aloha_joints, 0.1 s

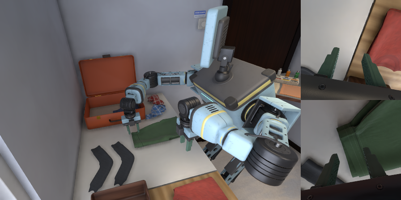R joints 116 34 -92 84 91 -88 -33, 566 -193 64, -8 1 -100, -99 12 8, 46. L joints 137 40 -93 124 -74 89 -96, 395 140 196, 0 -1 -100, 0 100 -1, 44. Torso joints 367. Base. Camera 720 636 773, -27 -82 -50, -94 33 -3
[2.396, 0.701, -1.618, 2.172, -1.299, 1.556, -1.678, 0.40, 2.030, 0.586, -1.614, 1.461, 1.596, -1.534, -0.573, 0.42, 0.367, 0.000, 0.000, 0.000]

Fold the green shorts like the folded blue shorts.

[2.396, 0.702, -1.617, 2.173, -1.299, 1.555, -1.678, 0.40, 2.014, 0.575, -1.618, 1.434, 1.583, -1.522, -0.624, 0.42, 0.367, 0.000, 0.000, 0.000]
